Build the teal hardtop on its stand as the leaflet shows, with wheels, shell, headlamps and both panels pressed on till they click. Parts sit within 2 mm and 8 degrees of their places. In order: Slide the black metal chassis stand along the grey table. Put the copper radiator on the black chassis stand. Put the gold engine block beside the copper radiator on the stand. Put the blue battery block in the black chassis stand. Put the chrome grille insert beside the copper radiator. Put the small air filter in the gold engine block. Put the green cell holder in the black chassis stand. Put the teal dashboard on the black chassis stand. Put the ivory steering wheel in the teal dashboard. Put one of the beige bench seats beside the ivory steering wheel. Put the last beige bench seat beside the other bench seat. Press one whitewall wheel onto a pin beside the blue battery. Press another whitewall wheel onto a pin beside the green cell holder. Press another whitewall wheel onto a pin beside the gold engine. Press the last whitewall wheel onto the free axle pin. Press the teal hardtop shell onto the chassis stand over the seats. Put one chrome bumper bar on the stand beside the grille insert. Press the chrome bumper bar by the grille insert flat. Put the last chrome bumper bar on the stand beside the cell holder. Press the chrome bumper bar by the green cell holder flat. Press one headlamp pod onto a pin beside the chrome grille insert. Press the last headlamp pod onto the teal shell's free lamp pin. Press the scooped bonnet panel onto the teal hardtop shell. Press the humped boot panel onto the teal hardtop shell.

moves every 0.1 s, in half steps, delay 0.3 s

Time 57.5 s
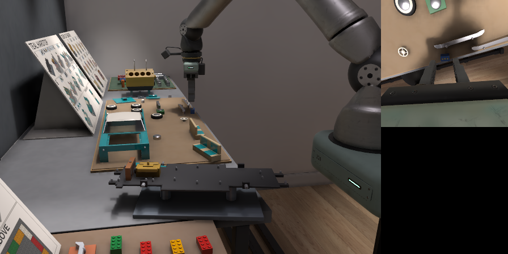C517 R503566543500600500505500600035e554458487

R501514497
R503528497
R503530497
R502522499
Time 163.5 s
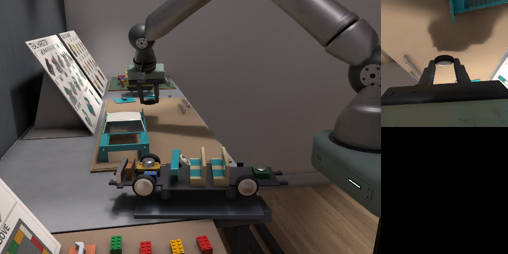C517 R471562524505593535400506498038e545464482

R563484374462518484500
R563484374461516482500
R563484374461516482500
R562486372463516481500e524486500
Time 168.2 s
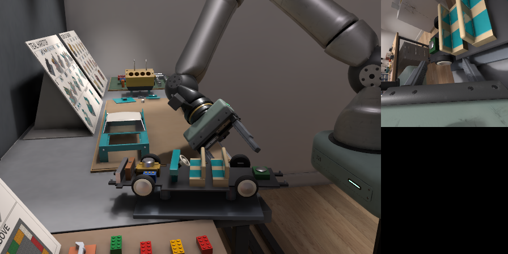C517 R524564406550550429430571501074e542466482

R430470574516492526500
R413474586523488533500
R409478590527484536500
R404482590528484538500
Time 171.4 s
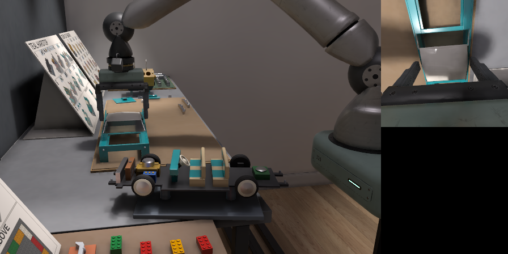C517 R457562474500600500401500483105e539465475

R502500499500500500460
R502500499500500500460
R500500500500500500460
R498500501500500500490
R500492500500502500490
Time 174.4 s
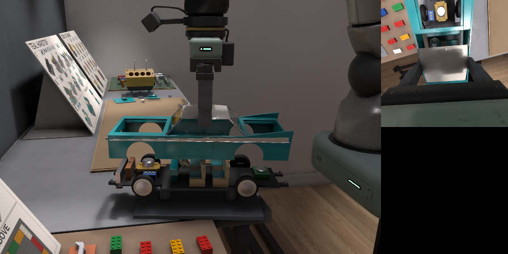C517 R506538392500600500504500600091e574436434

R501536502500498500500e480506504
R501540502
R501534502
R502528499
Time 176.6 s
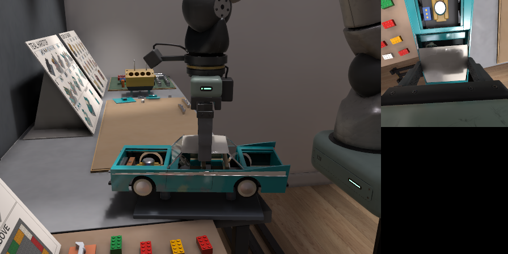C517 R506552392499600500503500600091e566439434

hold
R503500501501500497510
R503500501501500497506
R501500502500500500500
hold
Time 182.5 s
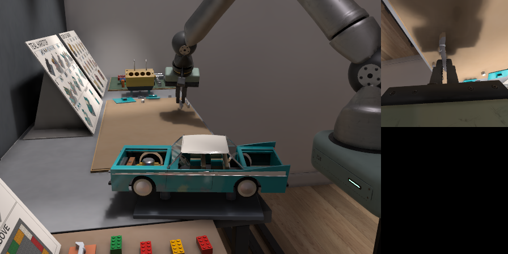C517 R492566544495590544400493502008e555456483

R470482378476572510500e486496469
R470480378480574509500e484498468
R471480375481576506500
R471482375483576501500
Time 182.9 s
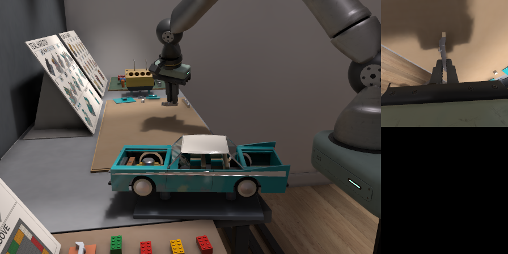C517 R486561519503596528416487553008e553453474

R472482377484576498500
R469482376485576496500
R469482376488576492500
R470482378491576489500
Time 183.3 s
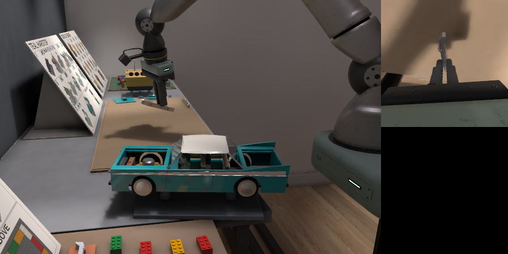C517 R478556488514599509467496594008e548453466

R472482377492576486500
R472482377492574482500
R470482378495574478500
R469482376496574476500
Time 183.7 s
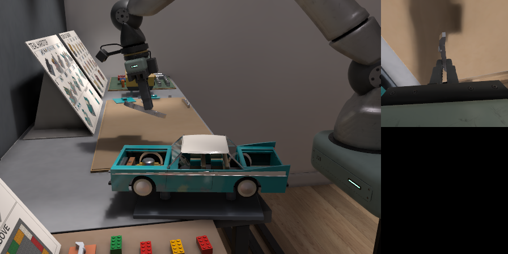C517 R473553464522597493517503598008e541457457

R471482375498572475500
R470482378500572470500
R472482377503570466500
R472486377504568463500
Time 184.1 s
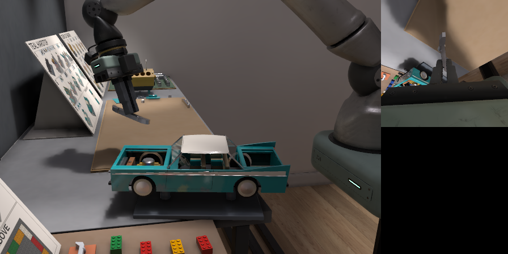C517 R466548436530592476567497574008e533463448

R477492377505566461500
R484512385504562459500
R494532396505556461500
R505546428506544469500
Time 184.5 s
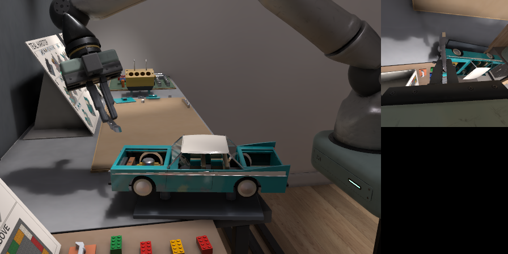C517 R459545405539582458592469525008e525474438

R514554461504528479500
R518548486501514488500
R516536497
R512520501
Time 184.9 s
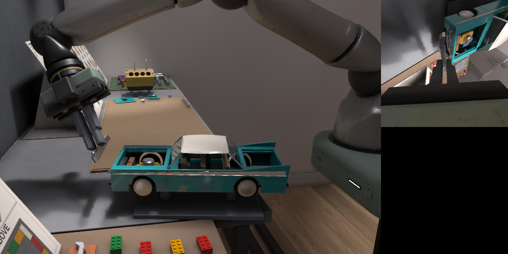C517 R460554392543575449587450500008e520482432

hold
hold
hold
R503504501
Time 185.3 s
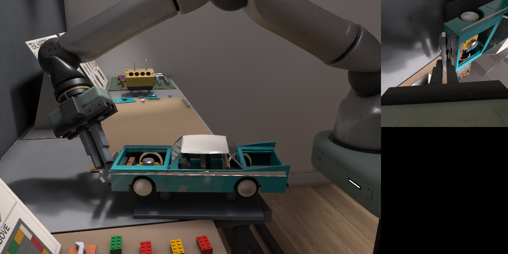C517 R463559391543574449586448498008e520482432

R505508502
R505508502500502500500
R504506500
R502506499
R500504500
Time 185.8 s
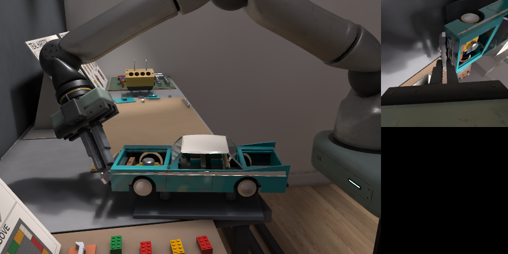C517 R464561392543574449586448498008e521481432

R503502501
R504502500
R502502499
R502504499
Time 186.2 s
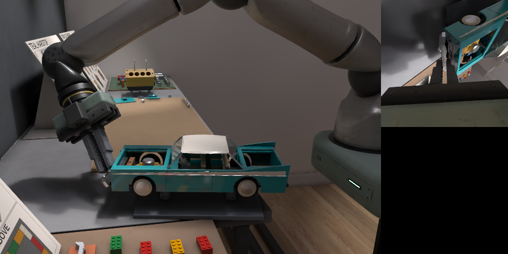C517 R464562392543574448586448497008e521481432

R502506499
hold
hold
hold
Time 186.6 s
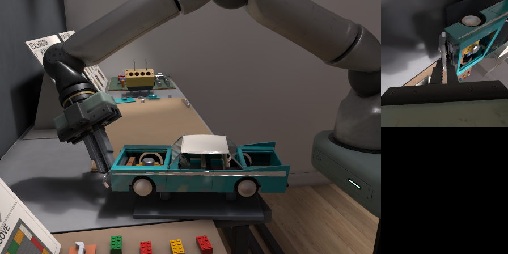C517 R464562391543574448586449497008e521481432

hold
R500502500500500500510
R500502500500500500504
hold
hold
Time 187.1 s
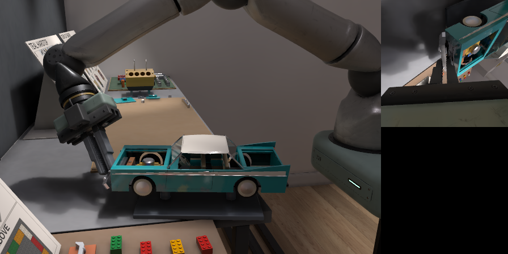C517 R464562391543574448586449497018e521481432

R498496501
R494490501
R489490500
R489500500
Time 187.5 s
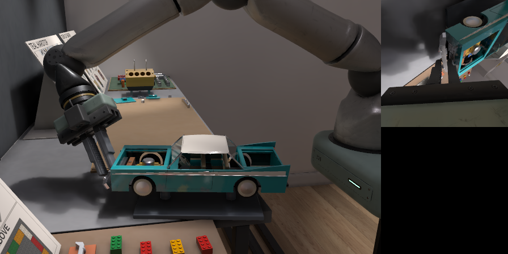C517 R464562391543574448586449497012e521481432

R492508501
R496508500
R500506500
R504504500
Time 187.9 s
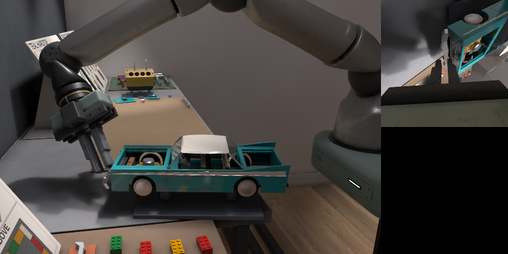C517 R462562392543574448586449497012e520483432

R506502499
R506502499
R504502500
R502502499
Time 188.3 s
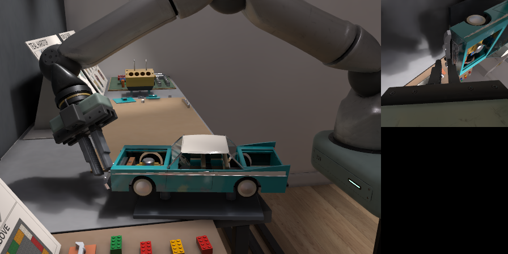C517 R463563392543574448586449497012e520483432

R500500500
R497494499
R494488501
R489482500
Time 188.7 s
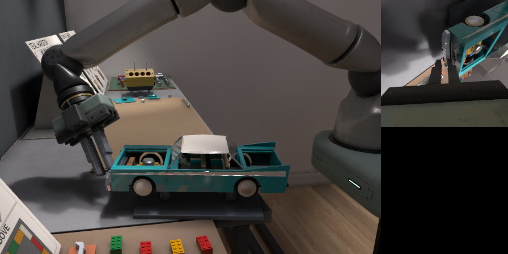C517 R463563392543574448586449497012e520482432

R489484500
R496492500
R500498500
hold
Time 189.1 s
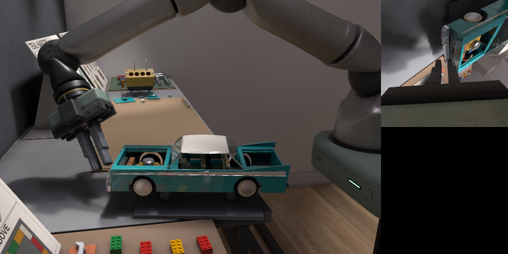C517 R461559392543574448586449497012e520483432

hold
R500484500500500500510
R500468500
R500458500
R500456500
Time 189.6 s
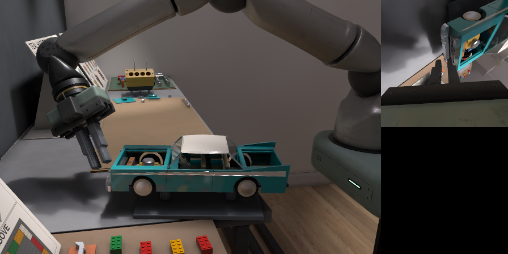C517 R461559392543574448586449497015e520482432

R500470500
hold
hold
hold
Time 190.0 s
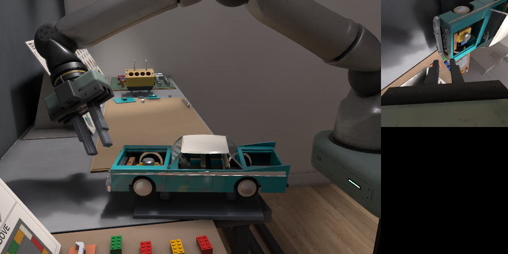C517 R461550392542574448586449497022e522479433

B500499500
B500492500
B500480500
B500465500
B500454500
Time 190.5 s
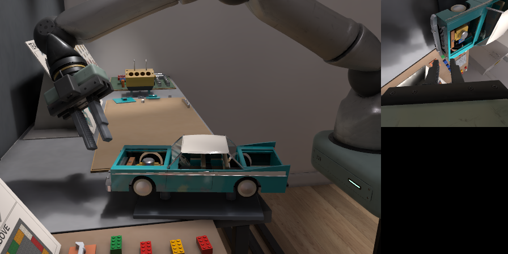C517 R461550392543574448586449497022e522479434

B500446500
B500442500
B500442500
B500446500
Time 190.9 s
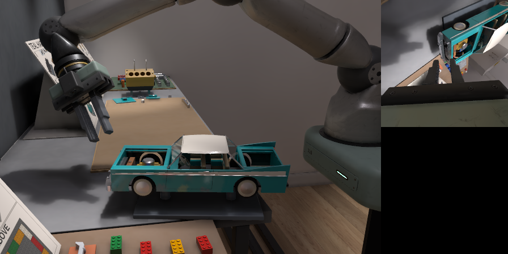C517 R459550408543574448586449497022e519479452

B500454500
B500465500
B500479500
B500492500
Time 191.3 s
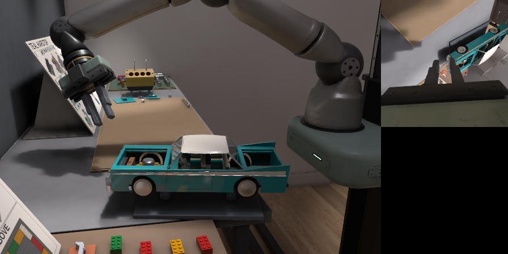C517 R454550433543574448586449497022e515479476

hold
hold
hold
hold
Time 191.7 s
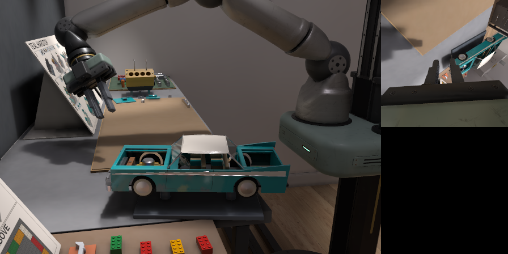C517 R453550441543574448586449497022e514479482

R502498504501498502500
R506494519497490508500
R511490541495478518500
R519492564493464529500
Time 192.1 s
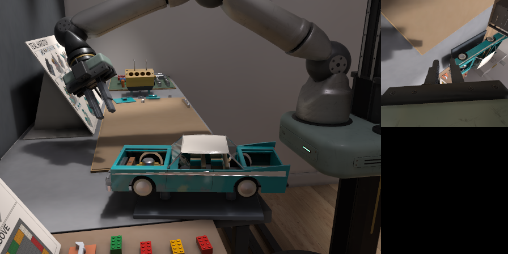C517 R453550441543575449586449498022e514479481

R526498580492452536500
R531506596490442542500
R533510606491432543500
R535510609493428543500
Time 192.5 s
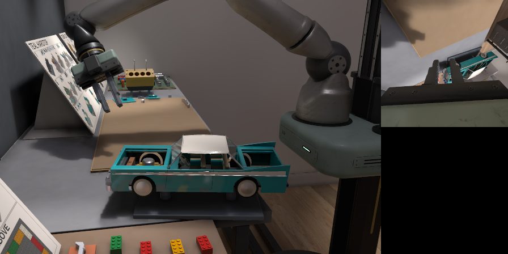C517 R458548454539580455592468523022e519470487

R534512607494426540500
R534514607496424537500
R534514607497422534500
R535512609498422531500
